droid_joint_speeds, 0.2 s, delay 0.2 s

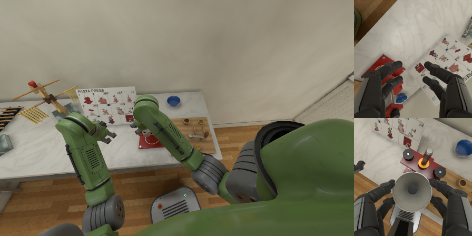R joints -32 -32 93 65 38 -126 146, 477 16 303, 41 13 -90, 30 -95 0, 66, tips 19 -43 146, 18 39 146, -18 36 146, -18 -38 146. L joints 4 -26 71 84 134 129 -17, 523 226 270, 45 2 -89, 75 53 39, 45, tips 19 31 147, 18 -30 147, -18 -31 147, -18 30 147. Torso joints 788. Base. Camera 103 -24 826, 56 -20 -81, -34 -94 0

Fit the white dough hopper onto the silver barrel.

[0.00, 0.00, -0.08, 0.02, -0.06, 0.10, -0.05, 0.59, 0.000, 0.000, 0.000, 0.000, 0.000, 0.000, 0.000, 0.000, 0.000, 0.000, 0.000, 0.000, 0.01, 0.01, -0.01, -0.01, 0.01, 0.00, 0.00, 0.64, 0.000, 0.000, 0.000, 0.000, 0.000, 0.000, 0.000, 0.000, 0.000, 0.000, 0.000, 0.000, 0.000, 0.000, 0.000, 0.00]
